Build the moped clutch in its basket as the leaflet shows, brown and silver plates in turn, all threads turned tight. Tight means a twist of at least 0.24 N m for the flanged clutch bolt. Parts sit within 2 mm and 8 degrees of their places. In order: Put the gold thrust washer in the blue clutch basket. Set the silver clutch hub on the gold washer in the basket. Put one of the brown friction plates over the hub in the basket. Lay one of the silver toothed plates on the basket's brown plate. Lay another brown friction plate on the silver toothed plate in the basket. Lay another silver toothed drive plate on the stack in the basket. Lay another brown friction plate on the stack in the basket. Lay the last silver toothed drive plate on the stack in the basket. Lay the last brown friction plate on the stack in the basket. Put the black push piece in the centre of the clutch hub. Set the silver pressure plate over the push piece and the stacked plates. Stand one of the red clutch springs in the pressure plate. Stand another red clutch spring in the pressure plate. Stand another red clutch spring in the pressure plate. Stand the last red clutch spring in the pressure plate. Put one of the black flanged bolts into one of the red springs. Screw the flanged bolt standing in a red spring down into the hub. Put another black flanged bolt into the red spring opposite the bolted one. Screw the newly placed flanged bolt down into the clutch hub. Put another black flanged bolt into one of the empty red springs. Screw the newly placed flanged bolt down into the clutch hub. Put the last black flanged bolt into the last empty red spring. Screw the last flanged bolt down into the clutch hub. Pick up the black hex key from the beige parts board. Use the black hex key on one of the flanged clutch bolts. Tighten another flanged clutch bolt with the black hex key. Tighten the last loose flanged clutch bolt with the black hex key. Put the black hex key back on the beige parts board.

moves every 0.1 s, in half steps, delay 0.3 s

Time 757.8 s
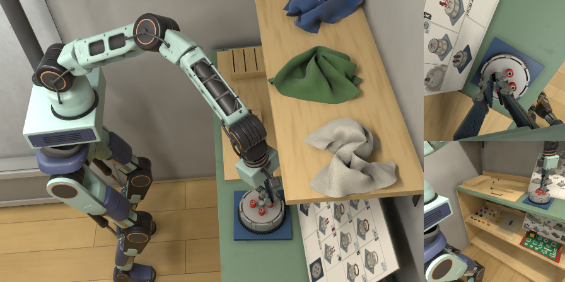C551 R512786433517598500428513432008e447695500

hold
hold
R500500500498490501500
R501498502491450501500
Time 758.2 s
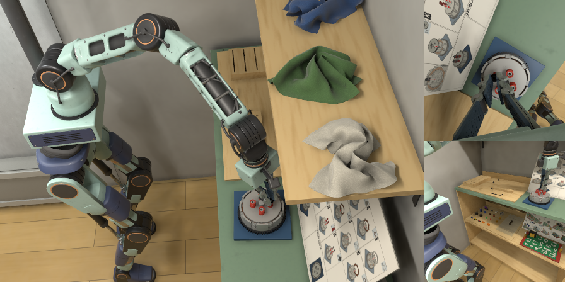C551 R512786433517598500428513432014e447695500

R499498503485408498500
R499498503482386497500
R500498500480382498500e491488489
R503498501480382498500
